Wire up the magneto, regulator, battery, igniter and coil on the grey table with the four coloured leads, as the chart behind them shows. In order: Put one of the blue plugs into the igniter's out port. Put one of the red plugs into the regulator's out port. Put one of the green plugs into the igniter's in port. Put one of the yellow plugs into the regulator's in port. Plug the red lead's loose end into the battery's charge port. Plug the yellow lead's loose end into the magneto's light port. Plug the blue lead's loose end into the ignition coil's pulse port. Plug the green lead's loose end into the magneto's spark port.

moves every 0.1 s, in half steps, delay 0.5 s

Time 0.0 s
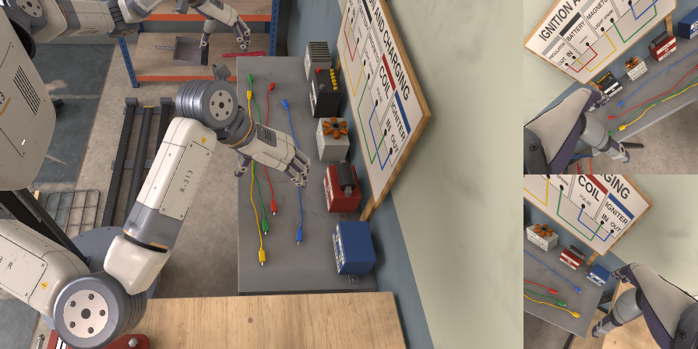C555 R510650358500600500600500504096t515488623i521606624m504606625r487607622l472604602e450637290 L481666475500600500400500496096t515512623i521394624m504394625r487393622l472396602e402669509

hold
Lm500502500
Li498500500m500519499r500511501l500502501
Li496500500m500544485r500542494l502524507
Li495500500m501555462r502563467l506554496
Lm502540457r503550448l507561468
Li498500500m502517469l505538455
Lm501504488l501511465
Lm500501494l500500486
Lm500500495r500499495l501500495
Rm500498500 Ll501499497
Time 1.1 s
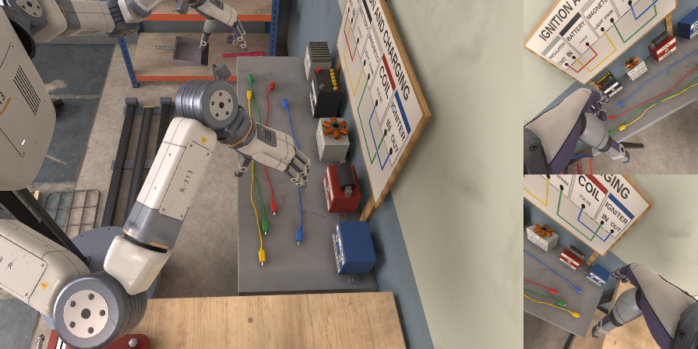C555 R510650358500600500600500504096t515488623i521606624m504606625r487607622l472604602e450637290 L481666475500600500400500496073t515512623i516395624m505453591r489457590l477451597e402669509

Ri498500500m500481499r500489501l500498501 Lr500500498l501500498
Ri496500500m500456485r500458494l502476507 Lr500500499l500499499
Ri495500500m502445462r502437467l506446496
Rm502460457r503450448l507439468
Ri498500500m502483469l505462455
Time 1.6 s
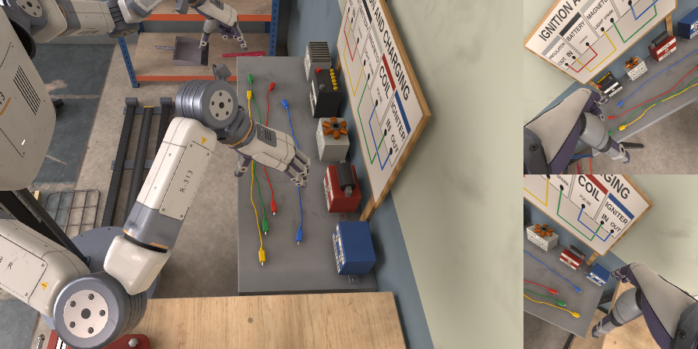C555 R510650358500600500600500504096t515488623i521606624m504606625r487607622l472604602e450637290 L481666475500600500400500496072t515512623i515394624m506456574r490460567l479462561e402669509

Rl501489465
Rm500499494l500500486
Rm500500496r500501495l501500495
Rl501501497 B500504500
Rr500500498l501500498 B500515500
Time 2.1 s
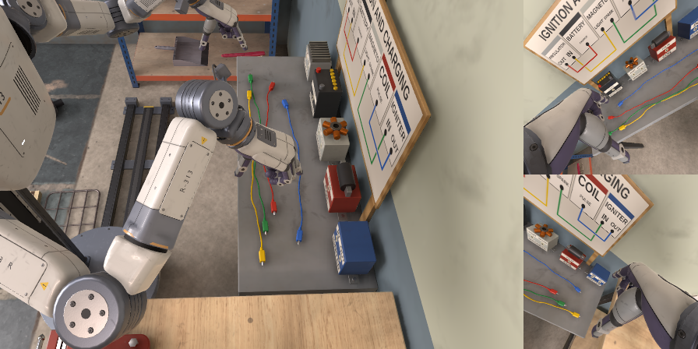C555 R510650358500600500600500504072t515488623i516604624m506544582r490540575l479538577e450637290 L481666475500600500400500496072t515512623i515394624m506456574r490460566l479461560e402669509

Rr500500499l500501499 B500529501
B500541501
B500551501
B500558501
B500561501
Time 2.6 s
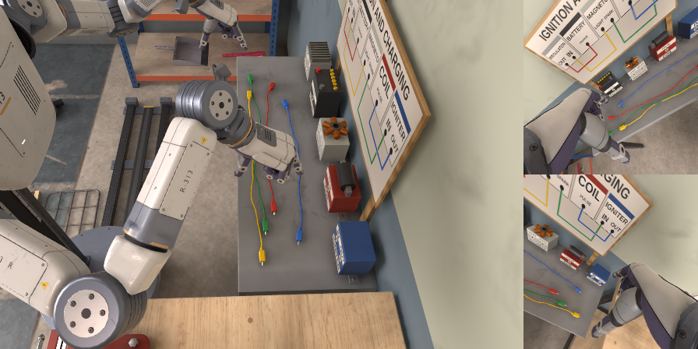C555 R510650359500600500600500504072t515488623i515605624m506544575r490540567l479538561e450637291 L481666475500600500400500496072t515512623i515394624m506456574r490460566l479461560e402669509

B501559501
B501552501
B500543501
B500532501
B500519500
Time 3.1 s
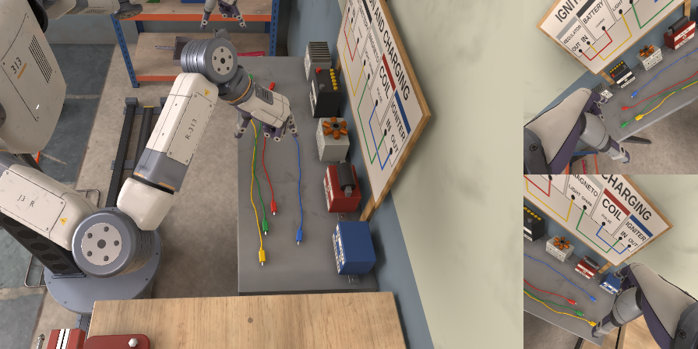C555 R509650390500600500600500504072t515488623i515605624m506544575r490540566l479539560e449637321 L479666506500600500400500496072t515512623i515394624m506456574r490460566l479461560e400669540

hold
hold
hold
hold
hold
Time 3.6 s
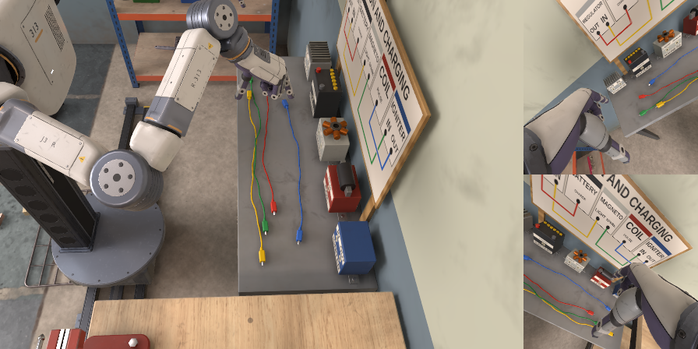C555 R508650412500600500600500504072t515488623i515605624m506544575r490540566l479539560e449637343 L478667529500600499400500495072t515512623i515394624m506456574r490460566l479461560e399669561

hold
hold
hold
hold
R500506500 L500506500
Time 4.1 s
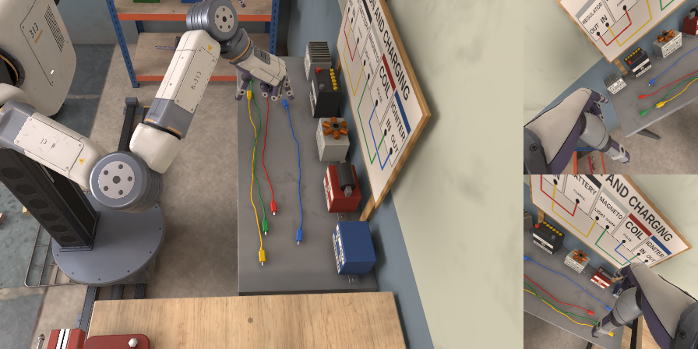C555 R508650411500600500600500504072t515488623i515605624m506544575r490540566l479539560e449637342 L478666527500600500400500495072t515512623i515394624m506456574r490460566l479461560e399669561

R501518502e500518500 L501518502e500518500
R500534500e500534500 L500534500e502534499
R500546500e500546500 L500546500e498546501
R502554499e498550499 L502554499e494548500
R500548500e499546498 L500548500e496544501
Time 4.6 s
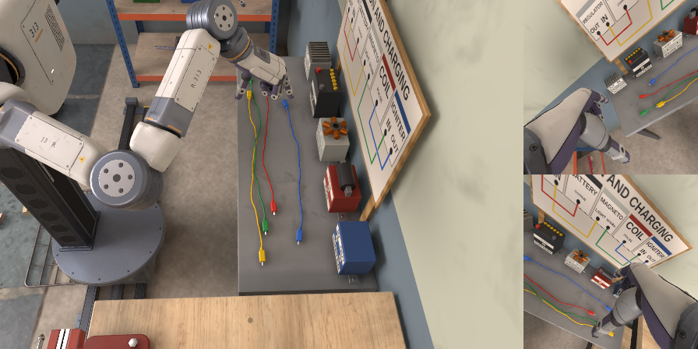C555 R508650411500600500600500504072t515488623i515606624m506544575r490540566l479539560e449637343 L478667527500600500400500495072t515512623i515394624m506456574r490460566l479461560e399669561

R500542500e500542500 L500544500e500544500
R500542500e500542500 L498542501e500544500
R500542500e500542500 L500542500e500542500
R500542500e500542500 L500540500e500540500
R500538500e500540500 L500538500e502540499
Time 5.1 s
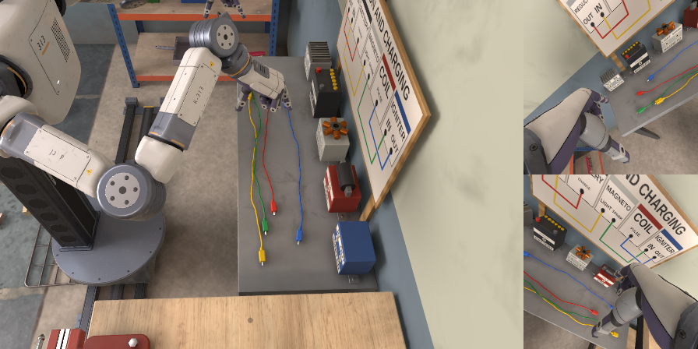C555 R508662411500600500600500504072t515488623i515606624m506544575r490540566l479539560e448648342 L478679527500600500400500495072t515512623i515394624m506456574r490460566l479461560e398680561

R500540500e500542500 L500540500e500542500
R500536500e500538500 L500538500e502540501
R500526500e502532501 L500526500e506534500
L500510500
hold
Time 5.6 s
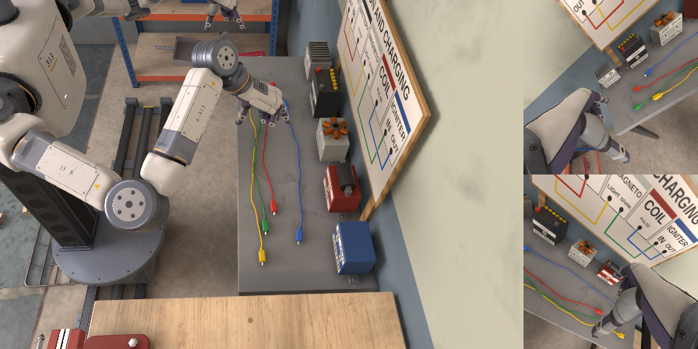C555 R508673411500600500600500504072t515488623i515606624m506544575r490540566l479539560e448659342 L478690527500600500400500495072t515512623i515394624m506456574r490460566l479461560e398691561

hold
hold
hold
R512516482499506504500t500506502i500494502 L517508495492498502500t500494502i500506502
R524530462498514509500t500512501i500489501 L536516488485498504500t500488501i500511501
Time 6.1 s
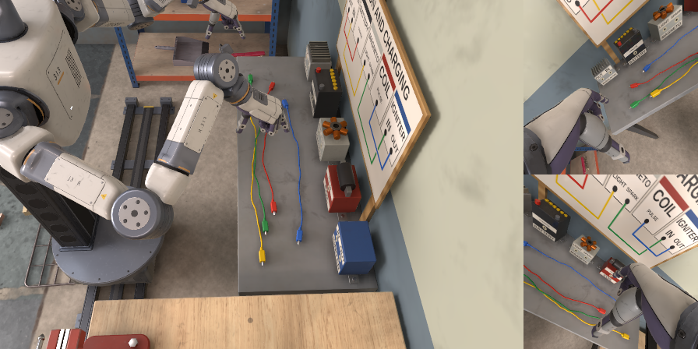C555 R508678411500600500600500504072t515488623i515606624m506544575r490540566l479539560e449665343 L478695528500600500400500495072t515512623i515394624m506456574r490460566l479461560e399698561

R537544446496518509500i500488501 L550524479485498504500i500512501
R542552436493520510500t500511500i500489500 L559528475488498503500t500489500i500511500
R548560426484522509500t500511500i500488500 L568532470498502501500t500489500i500512500
R550566421477520507500t500512500i500488500 L573534465510506497500t500488500i500512500
R549566426470516504500t500512500i500489500 L571536463527510494500t500488500i500511500
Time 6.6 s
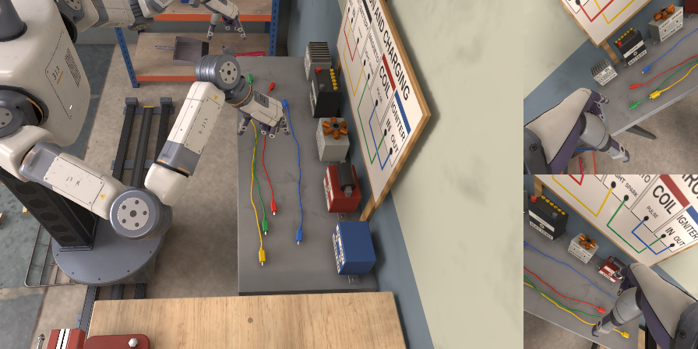C555 R510681408497600499600503500063t515494625i515599626m506544575r490540566l479539560e448666342 L482696526498600494400498495063t515506625i515401626m506456574r490460566l479461560e401699559

R545564431463510502500t500511500i500488500 L566534462539514491500t500489500i500512500
R539558441461504501500t500510500i500488500 L556532463544518487500t500490500i500512500
R534550453463500500500t500509500i500495500 L547530468546520487500t500491500i500505500
R527542465463498500500t500509500i500494500e510498522 L538526473548520486500t500491500i500506500
R524540468463496500500t500506499i500491498m500500499r500500499l500500499 L533526476549520488500t500494499i500509498r500500499l500500499
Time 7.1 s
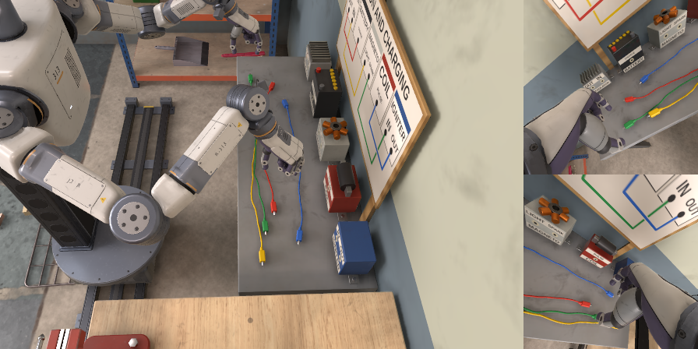C555 R522697388488598485598509481035t515512625i515580626m506544575r490540566l479539560e448669342 L499705518498600498400498498035t515488625i515420626m506456574r490460566l479461560e414701550

R521538471465494500500t500503500i500497500m500500499 L527526478547520489500t500497500i500503500r500501500
R518538474465494502500t501508498i501491498 L524528481545520491500t501492498i501508498r500500499
R513536480467494501500t501518495i502484495m500500497r500500497l500500498 L520526482541520492500t501482495i502516495m500500497r500500497l500500498
R512532484471494502500t499499500i499503500m500500501r500500501l500500501 L517526487538516493500t499501500i499498500m500500501r499500500l500500501
R509530489476496503500t499493502r500500501l500500501 L512526490530512498500t499507502m500500501r500500501l500500501
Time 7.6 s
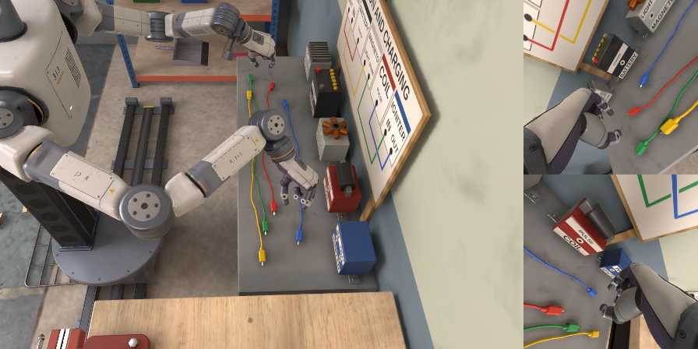C555 R531710374487587453598503478014t515526624i516567625m506544574r490540566l479539560e450670348 L512712511511591539402505516014t515474624i516433625m506456574r490460566l479461560e422700543

R506526492482498503500m500500502 L509524493523510500500
R503518497490498503500 L503514497513506501500
L500506500i500498501
hold
hold
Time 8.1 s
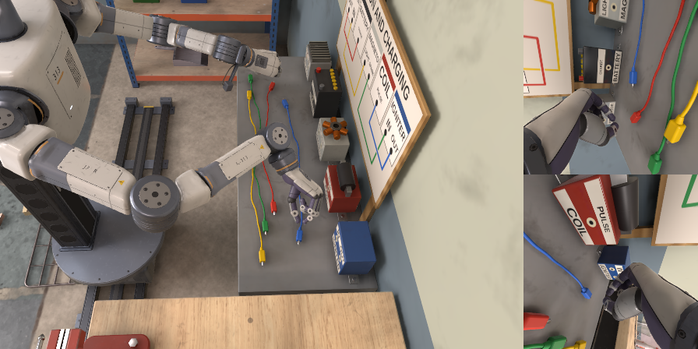C555 R534718368488570430598500483007t515531623i516563624m506544574r490540566l479539559e452673354 L518718508525571566406502533007t515469623i516438624m506456574r490460565l479461559e424701539

hold
hold
hold
R500518500 L499518498499498498500
R498536499 L501538496499496498500
R498544499 L501546496
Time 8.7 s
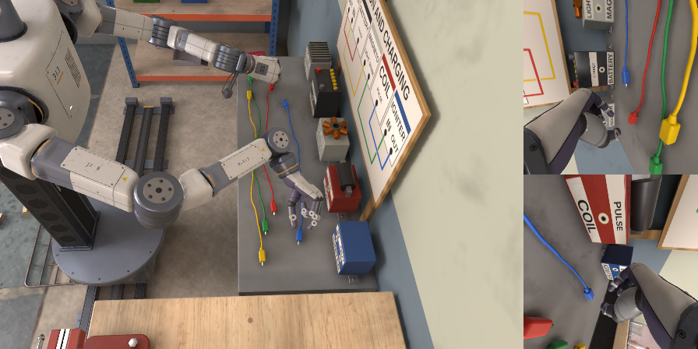C555 R535720367488567427599500484013t515527625i515567625m506544574r490540566l479539560e452674355 L518720508526567570407500536013t515473625i515433626m506456574r490460566l478461560e424701539

R500540500500498500500 L501542498500498500500
R500532500 L500534500
R500522500 L498524501
R500512500 L498512501
L500504500
hold
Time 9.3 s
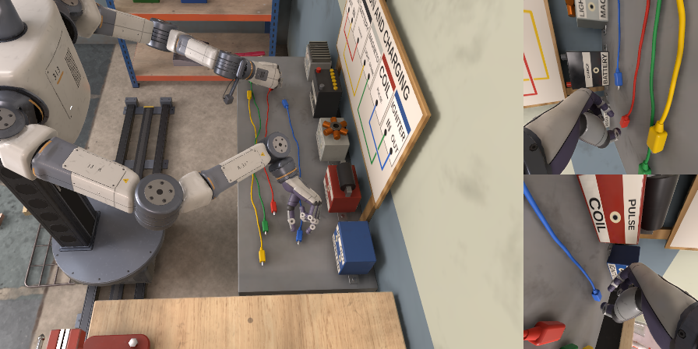C555 R534726367487567427599500483013t515527625i515567625m506544574r490540566l479539560e452677356 L518726507525567570406500534013t515473625i515433626m506456574r490460566l478461560e423704537

hold
hold
Re504486499
Re508472500 Lt501500500
Re508466500 Li500501499
Re509462502
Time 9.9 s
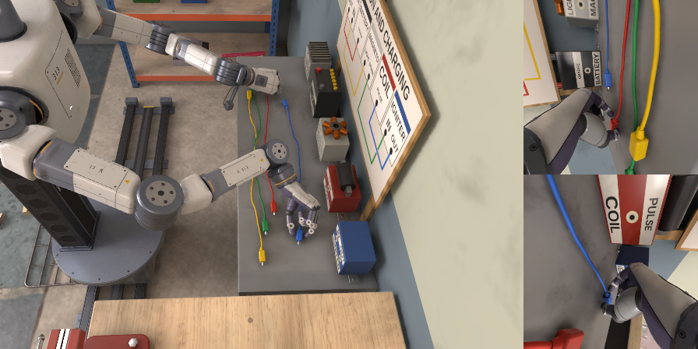C555 R534731367488567427599500484013t515527625i515567625m506544574r490540566l479539560e452679357 L518731507525567570406501533013t514473624i515433626m506456574r490460566l478461560e422706537

Re510464505 Lt502500500
Re509468508
hold
hold
Li500499501
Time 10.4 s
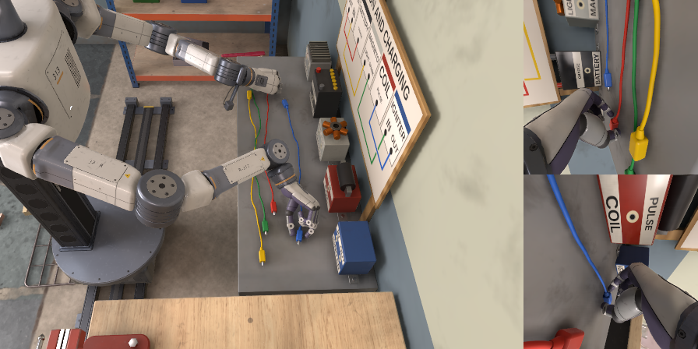C555 R534731367488567427599500484013t515527624i515567625m506544574r490540566l479539560e453673358 L518731507525567570406501533013t514473624i515434625m506456574r490460566l478461560e422706537

Lt503501500
hold
Rt500506500i500497501 Lt502495500i500504500
Lt501495500i500505500
Rt500506500i500496500 Li500506500
Rt500505500i501493500 Lt501495500i501506500
Rt500505500i501493500 Lt501495500i501507500
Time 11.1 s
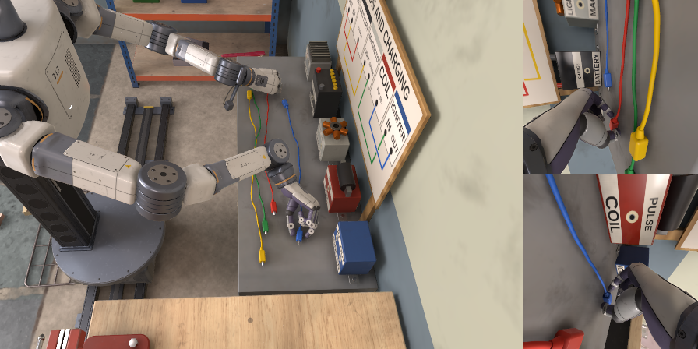C555 R534731367488567427599500484013t515527624i515567625m506544574r490540566l479539560e454669358 L518731507525567570406501533013t515473624i515434625m506456574r490460566l478461560e422705537

Rt500505500i501494500 Li501507499
Rt501506498i501493498m500500499 Lt500499500i500504499
Rt501512495i502487495m500500497r500500497l501500497 Lt501493498i502510497m500500499r500500499l500500499
Lt502485495i503516494m500500497r500500497l501500497
R500502500t501508497i501492497m500500497r500500497 Lt502481493i504521492
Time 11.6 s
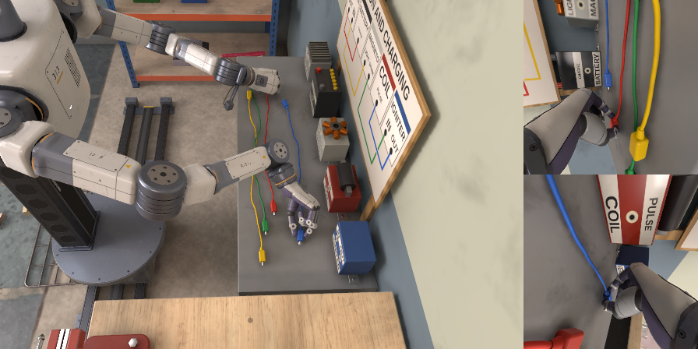C555 R534731367488567427599500484004t515534625i515562626m506544574r490540566l479539560e454669358 L518731507525567570406501534006t515468625i515439626m506456574r490460566l478461560e422705537

Rm500500497r500500497l501500497 Lm500500497r500500497l501499497
Rm500500497r500500497 Lt502482494i503521492m500500497r500500497l501499497
R500500500m500500497r500500497 L498504501m500500497r500500497
R500488494501498498500m500500497r500500497l500500498 L498492509502500499500m500500497r500500497l500500498
R500470485503496495500 L495474520503502495500t502484495i503519493m500500497r500500497l500500498
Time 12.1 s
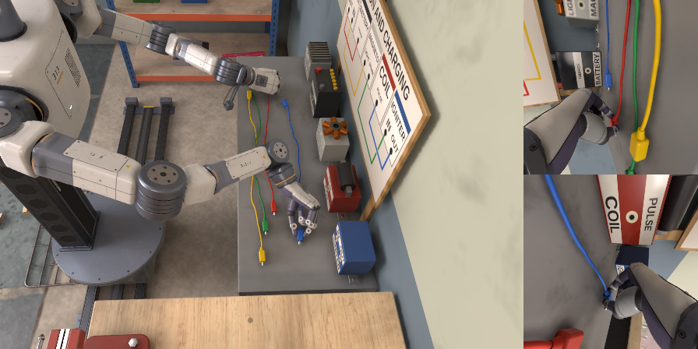C555 R534731367488567427599500484002t515535624i516560626m506544571r490540563l479539557e454669358 L518731507526567570406501534002t515466624i516441626m506456572r490460563l479461557e422705537

R498452471503498495500m500500497r499501498l500501498e490466457 L494456537505500490500t502489496i503513495m500500497l500500498
R496442457502500493500e486462450 L488446553507498490500t502492498i502510497m500500497r500499498l500499498e483476544
R498434440502502491500m500500497l500501499e479462441 L488440574512496490500m500500497e478468554
R499430425504502491500m500501498r500501499l500501499e473462435 L488438589514496490500m500499498r499499499e469464559
R498430421505492488500e460462420 L485442594516502485500t501490497m500499498r499499499l500499499
